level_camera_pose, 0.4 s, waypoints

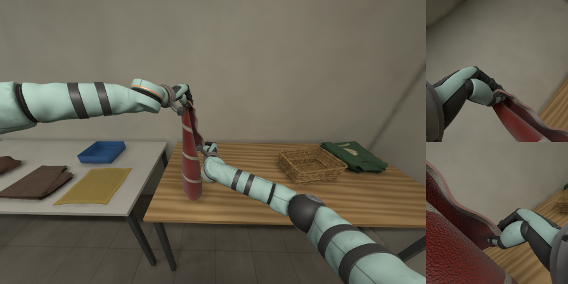R -51 361 572, -68 20 70, 71 -6 70, 0, tips 14 30 105, 18 41 105, 4 40 104. L -87 156 539, 24 74 63, -27 67 -69, 0, tips 12 -32 104, 19 -39 105, 4 -40 106. Base. Head 0 30. Camera 733, 0 52 86, 100 0 0
R487590393432520570571494570000t500500500i500500500m500500500 L478539385524574563473567431000t500500500i500500500m500500500 B500500500 E500500

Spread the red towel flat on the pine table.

R497590395434527570566475571000t503537479i496476485m500489493 L478542388528571564472570435000t506465479i495524485m501513491 E500501
